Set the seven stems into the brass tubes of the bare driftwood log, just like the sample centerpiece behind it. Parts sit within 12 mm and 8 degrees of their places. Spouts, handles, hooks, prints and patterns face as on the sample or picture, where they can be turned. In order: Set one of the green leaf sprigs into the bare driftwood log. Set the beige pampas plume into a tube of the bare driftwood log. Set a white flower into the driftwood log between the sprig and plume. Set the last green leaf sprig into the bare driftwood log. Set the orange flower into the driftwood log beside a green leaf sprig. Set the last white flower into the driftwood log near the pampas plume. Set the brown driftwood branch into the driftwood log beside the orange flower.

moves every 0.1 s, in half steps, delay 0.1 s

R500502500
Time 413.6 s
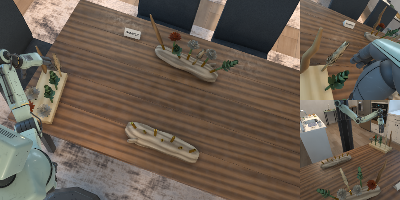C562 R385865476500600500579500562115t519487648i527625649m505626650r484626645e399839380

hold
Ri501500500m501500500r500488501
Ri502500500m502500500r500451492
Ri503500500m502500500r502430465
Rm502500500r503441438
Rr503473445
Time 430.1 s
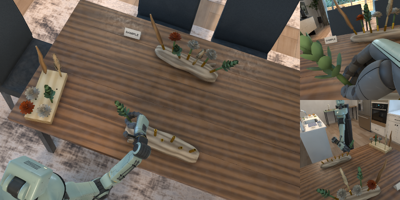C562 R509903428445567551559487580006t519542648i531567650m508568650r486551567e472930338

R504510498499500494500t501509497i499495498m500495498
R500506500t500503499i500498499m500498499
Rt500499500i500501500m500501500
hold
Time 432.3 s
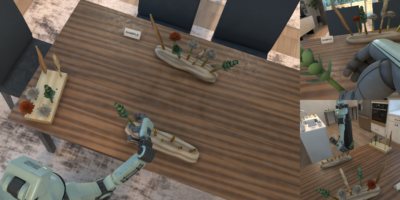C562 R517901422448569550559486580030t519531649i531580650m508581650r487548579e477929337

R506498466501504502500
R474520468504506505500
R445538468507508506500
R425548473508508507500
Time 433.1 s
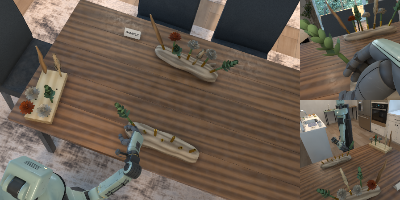C562 R500910410449561561567484572030t519531649i531580650m508581650r487548579e452940322

R409538546507504510500
R416530560504502509500
R421522571502500510500
R425514580502498510500
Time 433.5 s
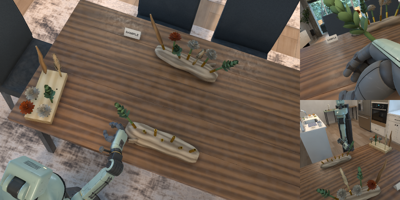C562 R480918420447554565571486569030t519531649i531580650m508581650r487548579e435942314

R427510584500498509500
R429506584499498507500
R432502585499498507500
R431500588499498507500
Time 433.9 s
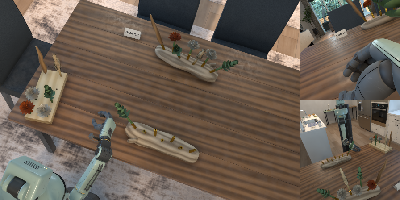C562 R463921438442551564571491570030t519531649i531580650m508581650r487548579e435942316

R432500590499496507500
R432498590499496507500
R434498589499496507500
R434498589500496509500
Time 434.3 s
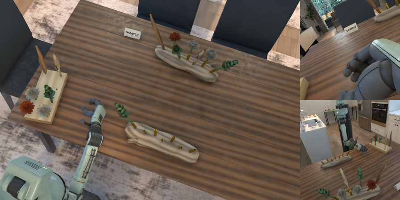C562 R447920457438548562569496572030t519531649i531580650m508581650r487548579e438941328

R433500592502496508500
R433502592503496507500
R436502590504496509500
R440502584506496508500
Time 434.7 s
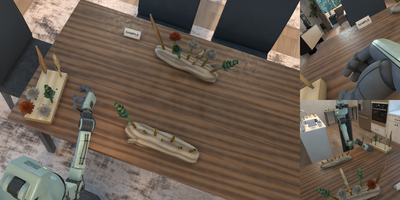C562 R430920479432543559566500575030t519531649i531580650m508581650r487548579e437936345

R446504577505496506500
R459504557504498505500
R472500535504500503500
R484500518
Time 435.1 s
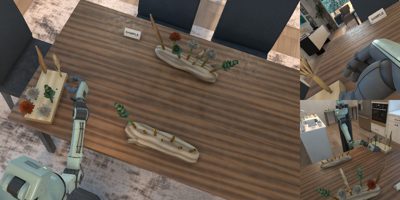C562 R420921492429538559564500577030t519531649i531580650m508581650r487548579e436933353

R495500509
R500502504
hold
hold
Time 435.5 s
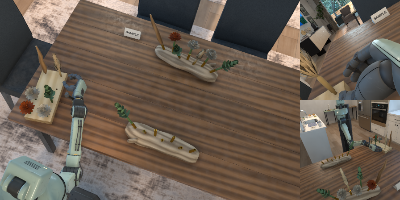C562 R417921495429538559564500577030t519531649i531580650m508581650r487548579e435933355

R483498515
R466498527
R458500533
R461500534
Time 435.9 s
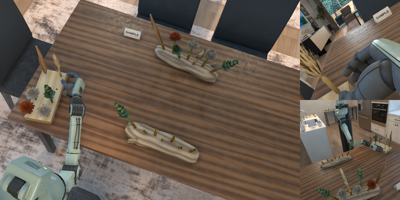C562 R414920498429538559564500577030t519531649i531580650m508581650r487548579e434931358

R465500530501500502500
R473502522
R485502511500500500500
hold
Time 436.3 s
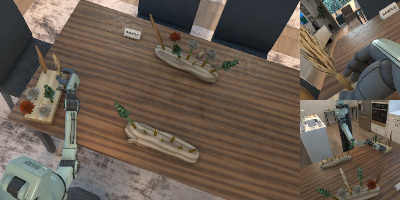C562 R406920504428537559564500577030t519531649i531580650m508581650r487548579e431928363

R500504500
Rt500502500i500498500m500498500
R500502500t500505500i500495500m500495500
Rm500495500
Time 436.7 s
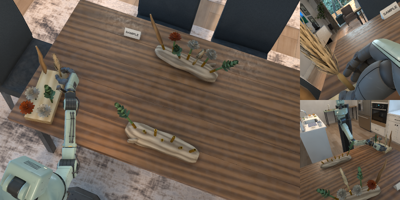C562 R405920505428537559564500577029t519532649i531580650m508580650r487548579e431928364

Rt500504500i500495500m500495500
Rt500504500i500495500m500495500
Rt500504500i500495500m500495500
Rt500504500i500495500m500494500
